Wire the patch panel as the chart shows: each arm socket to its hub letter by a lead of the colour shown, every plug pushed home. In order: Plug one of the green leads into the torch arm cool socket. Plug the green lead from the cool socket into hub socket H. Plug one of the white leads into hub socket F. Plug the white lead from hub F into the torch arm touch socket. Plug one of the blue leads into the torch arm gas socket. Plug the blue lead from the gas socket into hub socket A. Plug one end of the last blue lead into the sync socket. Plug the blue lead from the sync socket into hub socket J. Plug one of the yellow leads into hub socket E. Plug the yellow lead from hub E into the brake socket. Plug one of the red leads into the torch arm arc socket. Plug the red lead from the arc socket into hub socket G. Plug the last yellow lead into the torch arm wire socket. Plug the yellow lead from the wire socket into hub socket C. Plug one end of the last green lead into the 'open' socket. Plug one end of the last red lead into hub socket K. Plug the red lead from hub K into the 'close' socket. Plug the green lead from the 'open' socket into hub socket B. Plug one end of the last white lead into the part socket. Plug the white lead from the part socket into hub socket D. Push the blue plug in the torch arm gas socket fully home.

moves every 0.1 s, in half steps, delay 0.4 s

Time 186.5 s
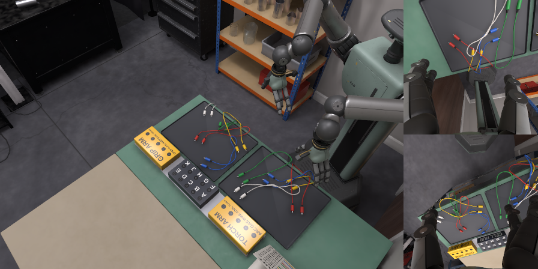C554 R571751486501600500539500408126t500424645i523602629m500574647r477602629e613671551 L597757402501600500461500592126t500576645i523412640m500426647r477412640e673680402

hold
Rt500504500m500496500 Lt500496500m500504500
Rt500507500m500493500 Lt500493500m500507500
Rt500510500m500491500 Lt500490500m500510500e496496507
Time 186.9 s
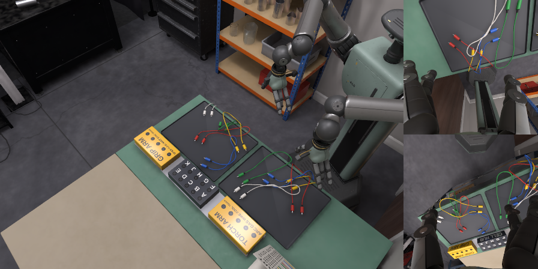C554 R571751486501600500539500408126t500424645i523602629m500574647r477602629e613671551 L597757402501600500461500592126t500576645i523400631m500426647r477400631e673680402

Rt500510500m500490500 Lt500490500m500510500
Rt500509500m500490500 Lt500491500m500510500
Rt500508499m500490499 Lt500492500m500510500
Rt500506499m500489499 Lt500494500m500511500
Rt500506500m500489500 Lt500494499m500511499
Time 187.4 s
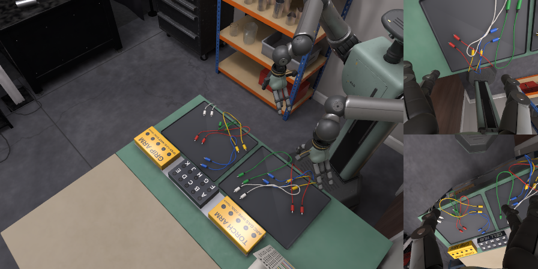C554 R571751486501600500539500408114t500433645i523602629m500565647r477602629e613671551 L597757402501600500461500592114t500567645i523398629m500435647r477398629e673679403

Rt500507500m500489498 Lt500493499m500511497
Rt500508500m500489494 Lt500493499m500511493
Rt500509500m500489489 Lt500492500m500511490
Rt500509498m500490486 Lt500491499m500510487
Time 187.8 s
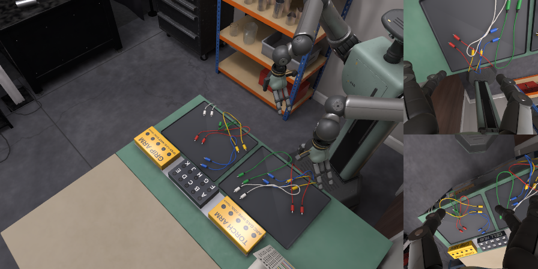C554 R571751486501600500539500408092t500442645i523602629m500551646r477602629e613671551 L597757402501600500461500592092t500558646i523398629m500448647r477398629e673679403

Rt500509495m500490490 Lt500491496m500510491
Rt500509492m500491495 Lt500491492m500510495
Rt500509490m500490499 Lt500491489m500510498
Rt500509488m500495500 Lt500490487m500506499
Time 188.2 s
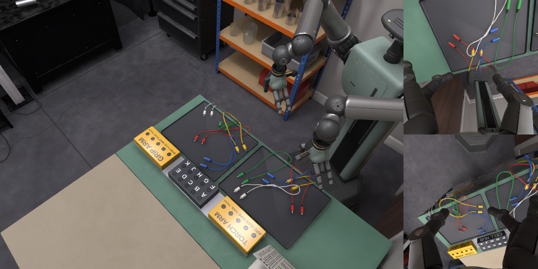C554 R571751486501600500539500408068t500450645i523602629m500536638r477602629e613671551 L597757402501600500461500592069t500550645i523398629m500464638r477398629e673679403

Rt500509491m500495500 Lt500490491m500505500
Rt500508495m500495500 Lt500492495m500504500
Rt500507498m500496500 Lt500493499
Rt500506500 Lt500494500
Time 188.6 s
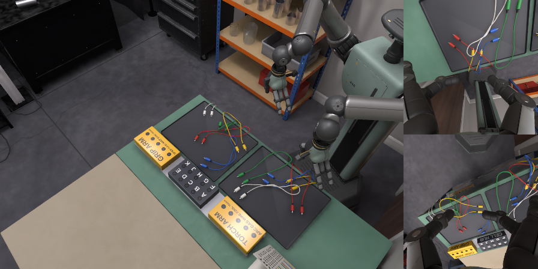C554 R571751486501600500539500408044t500463636i523602629m500524631r477602629e613671551 L597757402501600501461500592044t500538636i523398629m500476631r477398629e673679403

Rt500507501 Lt500493501
Lt500497500m500503499
Rt500504500 Lt500492497i500504503m500513494r500504503
Rt500500499m500497499 Lt500498500i500499500m500500501r500499500
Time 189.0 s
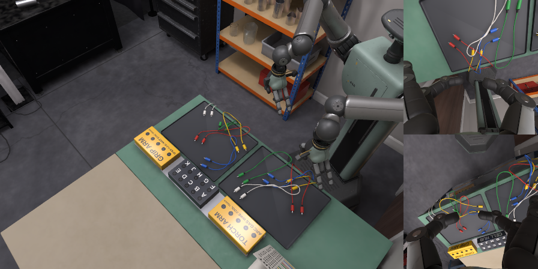C554 R571751486501600500539500408031t500471628i523602629m500520631r477602629e613671551 L597757402501600500461500592031t500529628i523398629m500480631r477398629e673679403

Rt500504497i500497503m500491496r500497503 Lt500498499i500499499m500501500r500499499
Rt500500499i500501500m500499500r500501500 Lt500500501m500493503
Rt500501500m500503501 Li500499499m500496501r500499499
Rt500500501
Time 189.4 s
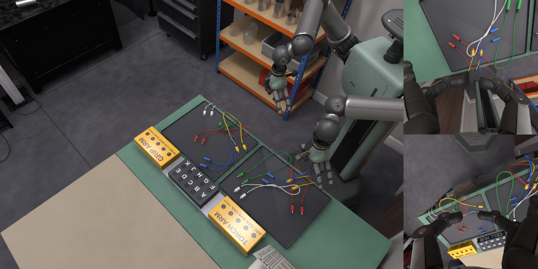C554 R571751486501600500539500408024t500478629i523602629m500519631r477602629e613671551 L597757402501600500461500592017t500521628i523400631m500487628r477400631e673679403

hold
hold
hold
Ri500502498r500502498
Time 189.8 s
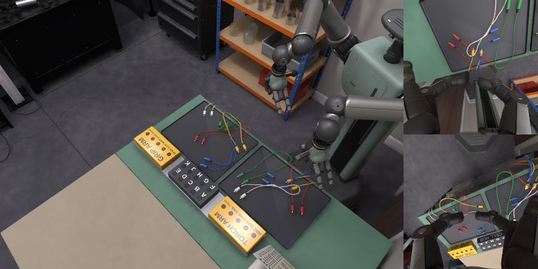C554 R571751486501600500539500408021t500479628i523602630m500517630r477602630e613671551 L597757402501600500461500592022t500521629i523398629m500482630r477398629e673679403

R503498503 L503498503
R505498503 L505496503
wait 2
R501498502
hold
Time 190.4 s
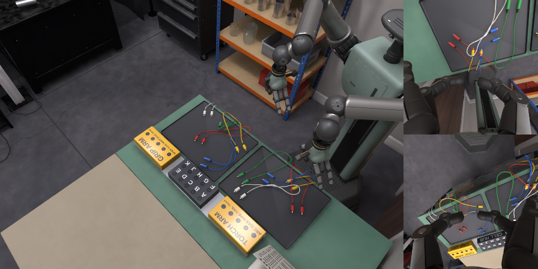C554 R572751486501600500539500408022t500479629i523601631m500519630r477601631e613671551 L598757402501600500461500592022t500521629i523398629m500481630r477398629e673679403

R501494502 L501496502
R501484502e499488496 L501484502e495488505
R503470503e497472495 L503468503e495470503
R503456503e497460495 L503454503e495460503
R503448503e502458492 L503448503e492458506
R502450500e502460490 L501448502e492458506
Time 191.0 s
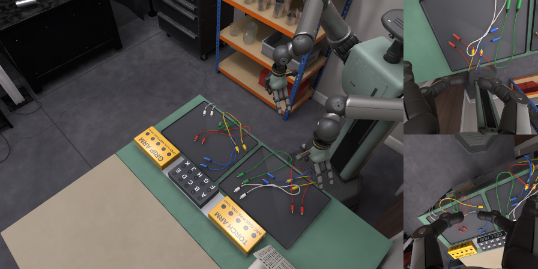C554 R572750486501600500539500408022t500479629i523601631m500519630r477601631e614670551 L598756402501600501461500592022t500521629i523398629m500481630r477398629e673678403

R502458500e498462491 L502456500e493462504
R501458502e498462493 L500458500e493462502
R501458502e497462495 L501458502e493462502
R501460502e497462495 L503460503e493462502
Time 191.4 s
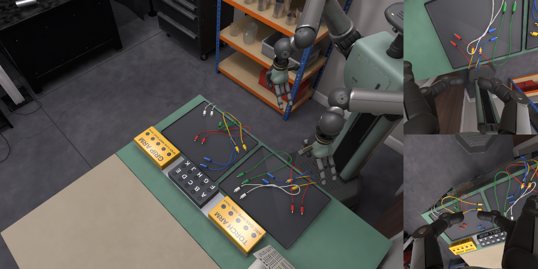C554 R572740486501600500539500408022t500479629i523601631m500519630r477601631e614660551 L598746403501600500461500592022t500521629i523398629m500481630r477398629e673668404

R503460503e497462495 L503460503e493462502
R503458503e497460495 L501456502e493462502
R502456500e498460493 L501456502e493460502
R502462500e495462495 L502462500e494462501
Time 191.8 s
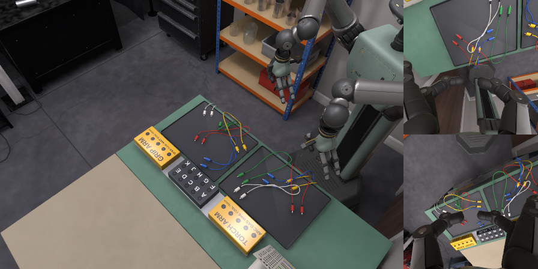C554 R571731486501600500539500408022t500479629i523601631m500519630r477601631e614651551 L598737403501600501461500592022t500521629i523398629m500481630r477398629e673659404

R503474503e492470498 L502474500e493470496
hold
R501498502 L503498503
hold
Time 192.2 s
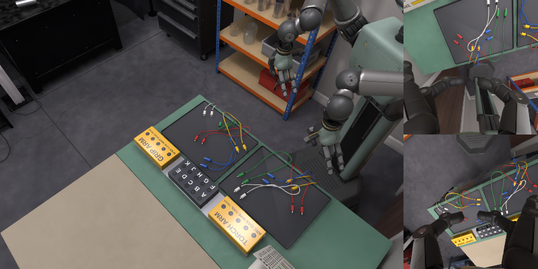C554 R572722486501600500539500408022t500479629i523601631m500519630r477601631e614642551 L598728403501600500461500592022t500521629i523398629m500481630r477398629e673649404

hold
hold
hold
B504497503
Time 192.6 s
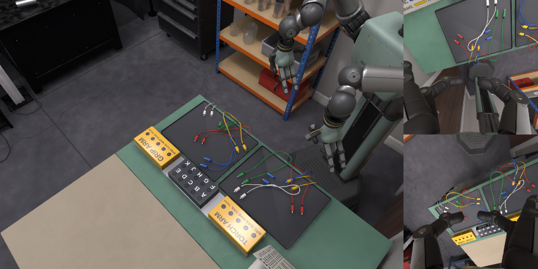C554 R572720486501600500539500408022t500479629i523601631m500519630r477601631e613640551 L598726402501600501461500592022t500521629i523398629m500481630r477398629e673648403

B512491509
B521485516
B528479522
B535474527
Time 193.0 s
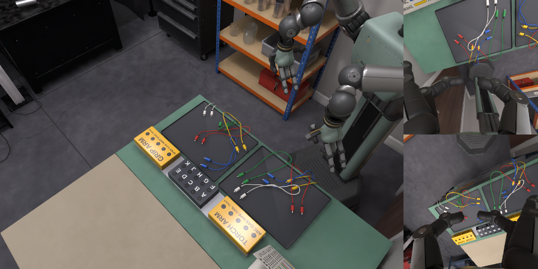C554 R572719486501600500539500408022t500479629i523601631m500519630r477601631e613640551 L598725402500600500461500592022t500521629i523398629m500481630r477398629e673648403

B541471531
B547468535
B549466537
B551464539
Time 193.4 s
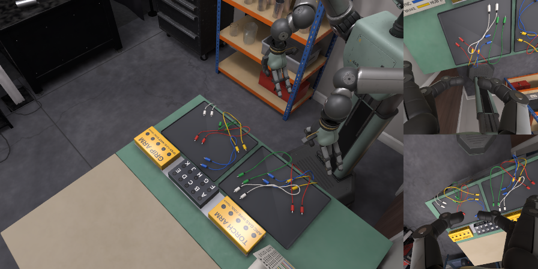C554 R559720480501600501545500411022t500479629i523601631m500519630r477601631e596641548 L590726399501600501455500589022t500521629i523398629m500481630r477398629e665648405

B551464540
B550465538
B547467535
B544469533
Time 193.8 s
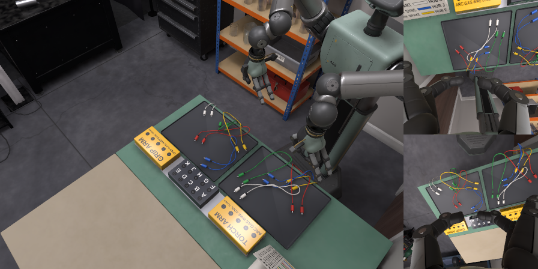C554 R538720469501600501555500416022t500479629i523601631m500519630r477601631e567640540 L579726391500600501445500584022t500521629i523398629m500481630r477398629e653648405

B537473529
B531477524
B524483519
B516489513
